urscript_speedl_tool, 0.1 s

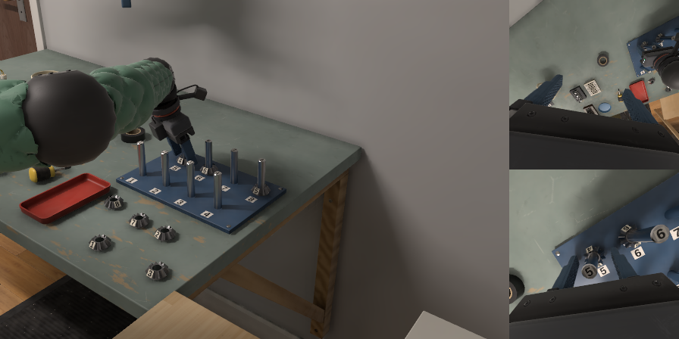R -146 595 1135, 25 95 18, 59 0 -81, 59. L -296 281 1335, 0 100 0, 23 0 -97, 110. Camera 625, 1 48 88, 100 -3 0

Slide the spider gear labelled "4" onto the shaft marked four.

speedl(in_tool([-0.004, 0.005, 0.020, -0.03, -0.01, 0.08]), a=5) # right
rq_move(118) # right
speedl(in_tool([0.000, 0.000, 0.000, 0.00, 0.00, 0.00]), a=5) # left
rq_move(0) # left
